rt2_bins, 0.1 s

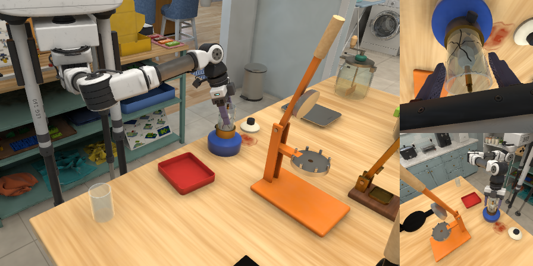R 625 432 1036, 22 26 -94, -74 67 1, 70. Camera 1431 -127 1565, -74 41 -53, 46 89 4

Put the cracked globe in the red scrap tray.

0 128 128 127 128 128 128 93
